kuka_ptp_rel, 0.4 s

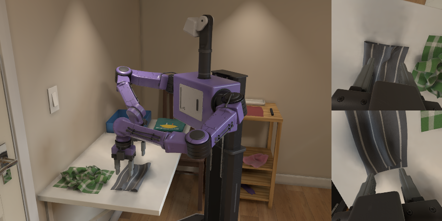R joints 104 36 64 121 -66 -81 58, 384 -86 861, 0 0 -100, 75 -66 0, 51. L joints 71 25 101 89 36 113 -107, 516 63 861, 1 0 -100, 75 -66 1, 50. Torso joints 727. Base. Camera 953 1180 1526, -48 -82 -31, -86 50 0

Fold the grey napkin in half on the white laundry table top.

R: PTP_REL {A1 -0.12, A2 -0.61, A3 -0.12, A4 -0.47, A5 0.12, A6 -0.02, A7 0.14}
R: GRIP(47.5)
L: PTP_REL {A1 -0.22, A2 -0.03, A3 -0.02, A4 0.20, A5 -0.14, A6 -0.23, A7 0.33}
L: GRIP(47.2)
